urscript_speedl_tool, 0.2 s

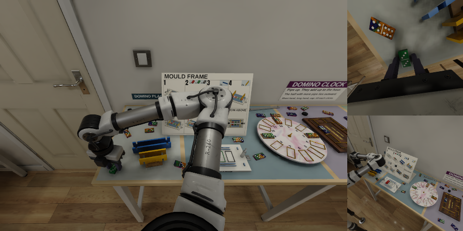R -239 519 280, -1 100 0, 99 1 -17, 35. Base. Head 6 41. Camera 1385, 0 66 75, 100 0 0

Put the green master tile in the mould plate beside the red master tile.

speedl(in_tool([0.000, 0.000, 0.000, 0.00, 0.00, 0.00]), a=5)
rq_move(255)
set_base([0.000, 0.000, 0.00])
set_head([0.00, 0.00])
